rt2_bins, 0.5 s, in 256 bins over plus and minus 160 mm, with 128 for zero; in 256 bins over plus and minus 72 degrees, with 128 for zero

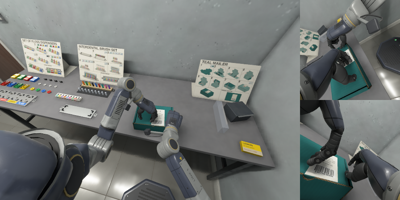R 494 17 101, 58 0 -81, 81 -2 58, 9, tips 15 29 124, 15 64 125, 7 43 74, -10 41 66, -21 39 59. L 439 149 109, -10 9 -99, -15 98 11, 43, tips 15 -17 124, 21 -76 125, 4 -75 125, -13 -77 122, -28 -79 109. Base. Camera 108 24 662, 64 20 -74, 30 -96 0

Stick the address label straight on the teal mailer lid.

0 121 115 163 127 127 130 63 129 103 121 128 147 128 128 128 128 128 128 128 128 128 128 135 154 169 113 119 143 75 128 138 128 128 119 128 128 118 128 128 118 128 128 118 128 128 128 128
